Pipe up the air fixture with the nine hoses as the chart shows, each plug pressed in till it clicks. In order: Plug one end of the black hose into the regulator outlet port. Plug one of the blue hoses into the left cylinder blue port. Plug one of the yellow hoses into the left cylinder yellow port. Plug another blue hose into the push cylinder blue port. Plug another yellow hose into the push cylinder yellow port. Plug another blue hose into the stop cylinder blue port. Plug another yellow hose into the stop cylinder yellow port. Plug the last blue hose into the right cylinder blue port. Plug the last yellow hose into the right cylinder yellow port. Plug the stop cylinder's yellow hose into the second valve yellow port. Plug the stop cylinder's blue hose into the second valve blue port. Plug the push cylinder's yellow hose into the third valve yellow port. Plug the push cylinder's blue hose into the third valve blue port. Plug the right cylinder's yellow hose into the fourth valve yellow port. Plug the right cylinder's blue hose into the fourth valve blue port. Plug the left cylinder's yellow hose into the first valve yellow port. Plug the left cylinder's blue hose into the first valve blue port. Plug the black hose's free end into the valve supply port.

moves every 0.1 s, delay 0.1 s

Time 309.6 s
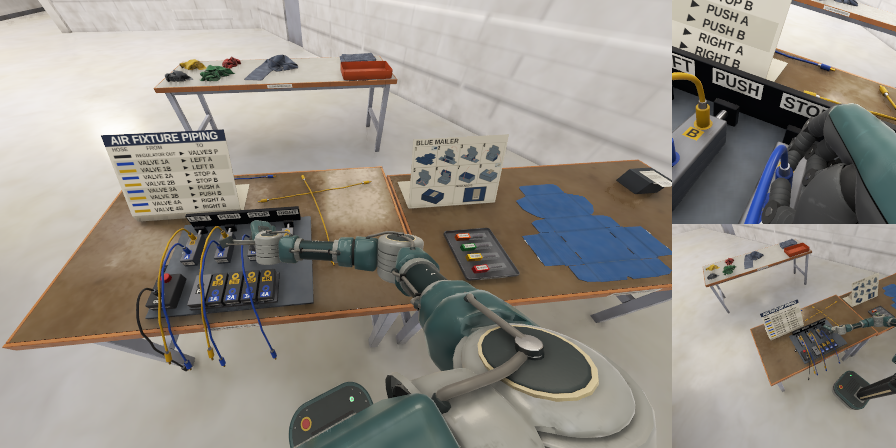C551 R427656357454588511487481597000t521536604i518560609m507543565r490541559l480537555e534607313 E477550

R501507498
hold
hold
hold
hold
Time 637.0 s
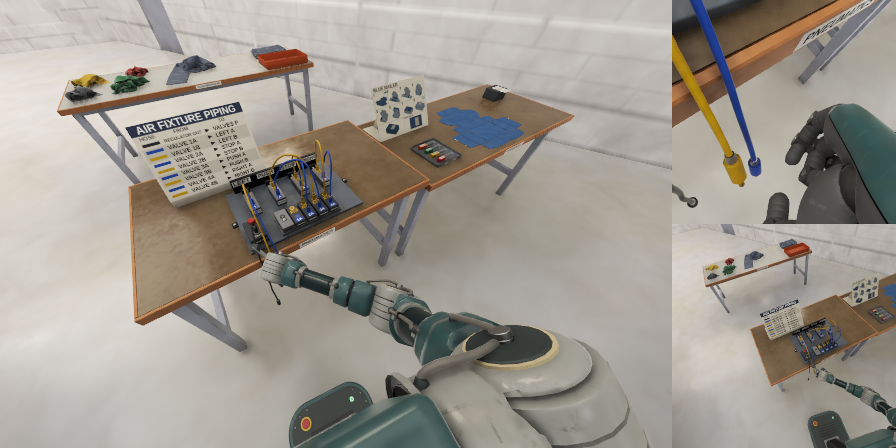C551 R454688339474595486556527579015t517526606i517568607m506543574r490540566l479539560e531626291 E477550

R483508509
hold
hold
hold
hold
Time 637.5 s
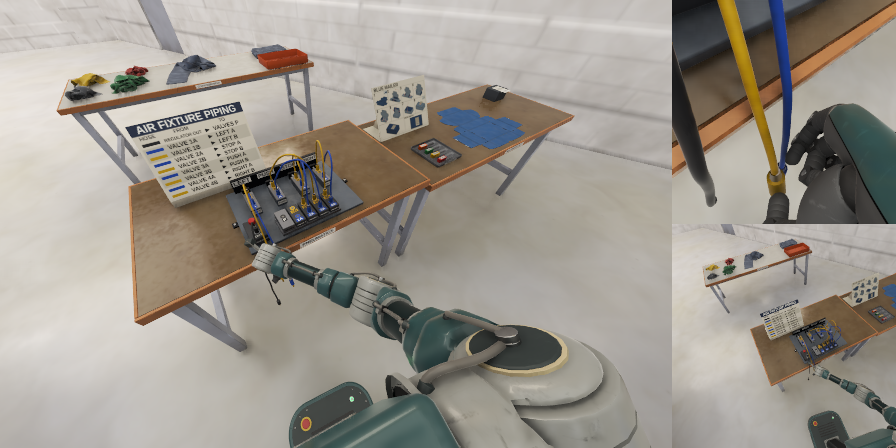C551 R449691343474595480555531578015t517526606i517568607m506543574r490540566l479539560e520622294 E477550

hold
R499500499
hold
hold
hold
R497501499t500505500i500495500
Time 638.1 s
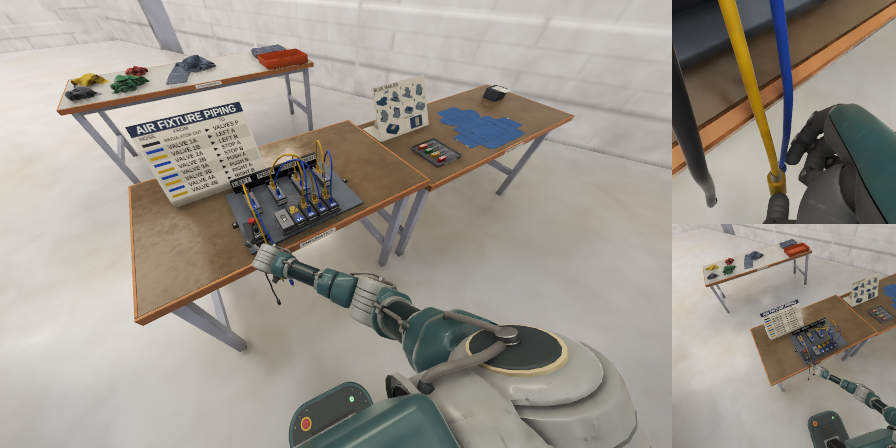C551 R448691343474595480555531578015t517526606i517568607m506543574r490540566l479539560e520622294 E477550

R495503499
hold
Ri500495500
Rt500501500
Rt500502500i500495500
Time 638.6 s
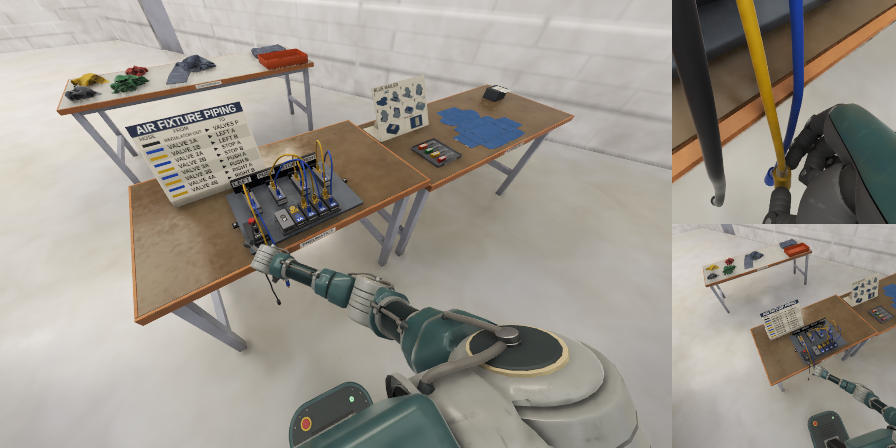C551 R447692343474595480555531578006t517531606i518562608m506543574r490540566l479539560e519622294 E477550

Rt500503500i500495500
Rt501503500i501495500
Rt501503498i501496498
Rt502512494i503488493m500500497r500501498l500501498
Rt502520488i504481487r500500497l501500497
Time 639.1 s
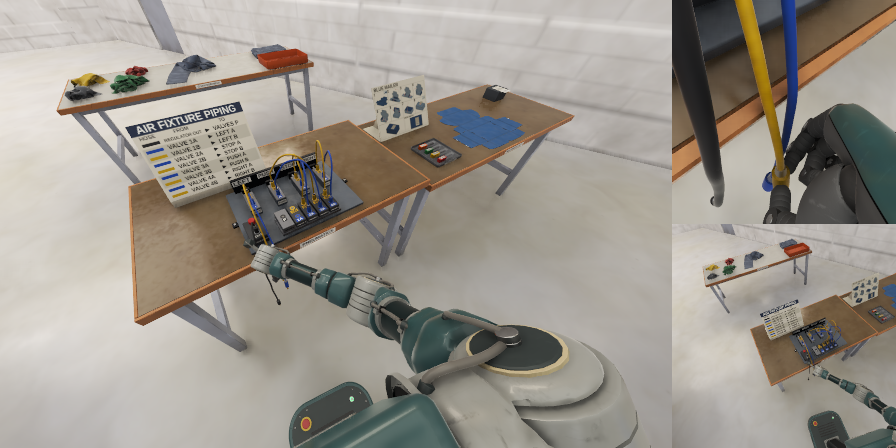C551 R447692343474595480555531578003t518533606i519558608m506543574r490540566l479539560e519622294 E477550

Rt503524486i503478484m500500497l501500497
Rt503523485i502478483m500500497r500500497l501500497
Rt503520488i503480486m500500497r500500497
Rt502516491i503484490m500500497r500500497l500500498
Rt502514492i503486491m500500497l502497502
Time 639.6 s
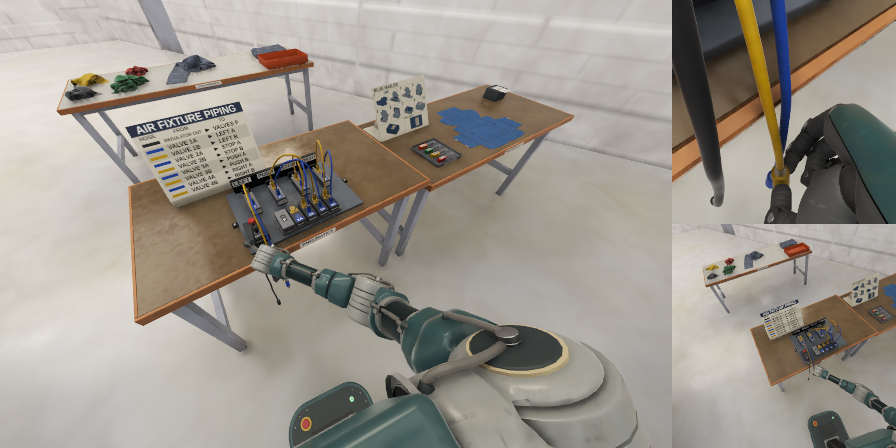C551 R447692343474595480555531578002t517534607i519558609m506543569r491540561l479539555e519622294 E477550

hold
hold
hold
hold
hold
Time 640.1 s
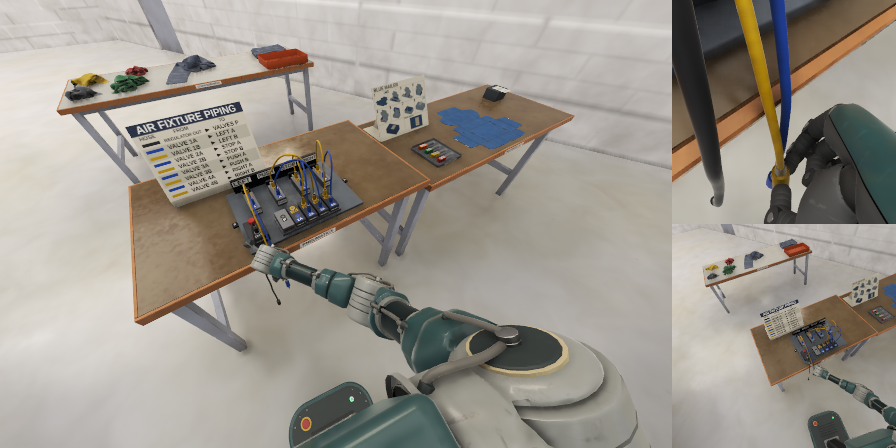C551 R447692343474595480555531578002t518534607i518558609m506543566r491540560l481536557e519622294 E477550

hold
hold
hold
hold
hold
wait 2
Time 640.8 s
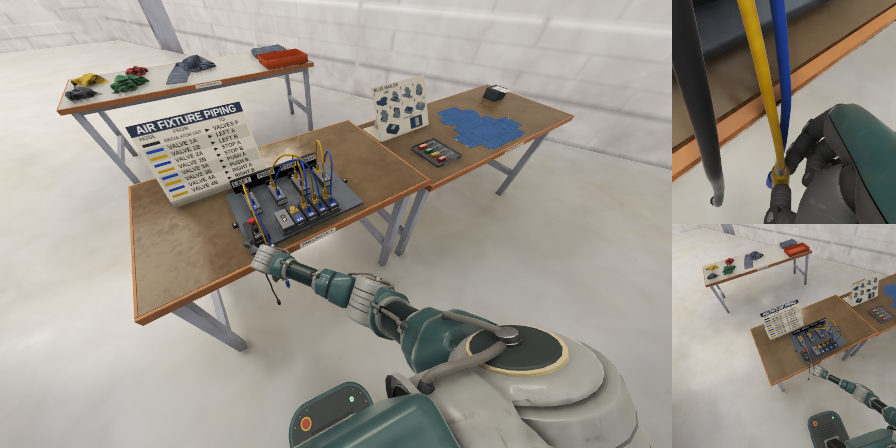C551 R447692343474595480555531578002t518534607i518558609m506543566r491540560l481536557e519622294 E477550

Rt500503499i501494496m500500508r499500506l499503503
Rt500494501i499509499r499501505
Rt499490500i498513499l499502502
Rt499490500i498514499r500500502
Rt499496499i499505500
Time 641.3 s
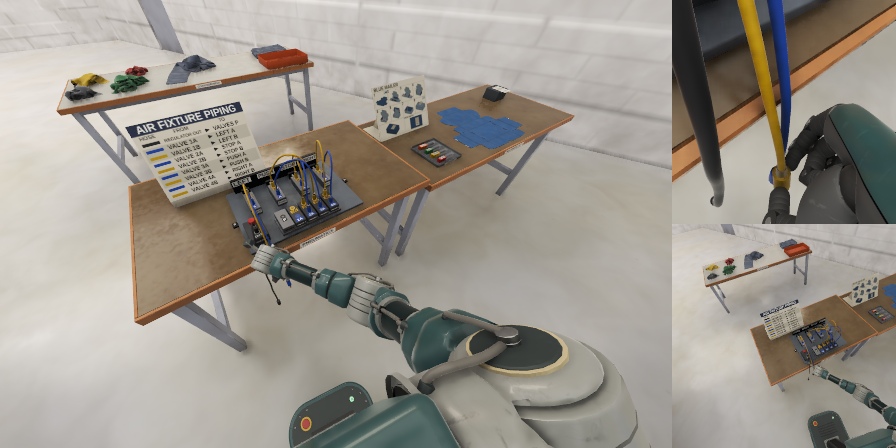C551 R447692343474595480555531578010t518528607i518565607m506543574r490540565l479539560e519622294 E477550

Rt500501499i500499500r500500501
Rt500502500
hold
hold
hold
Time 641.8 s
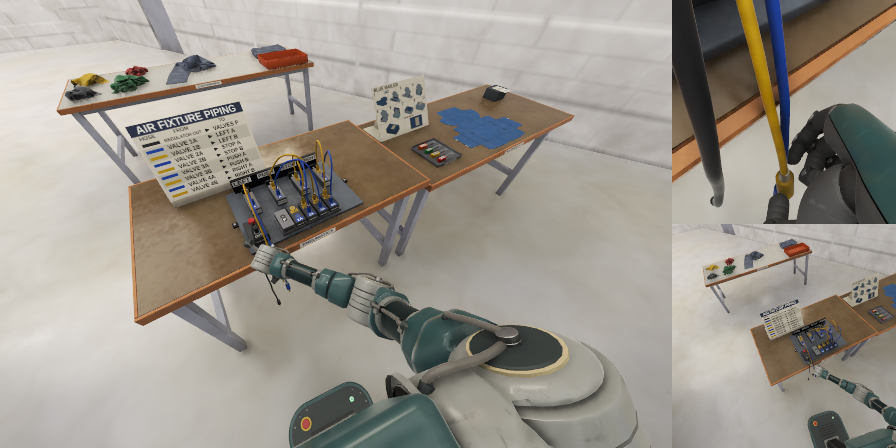C551 R447692343474595480555531578015t517525606i517569607m506543574r490540566l479539560e519622294 E477550

hold
hold
hold
R506495496501500499500
R515489491502500499500
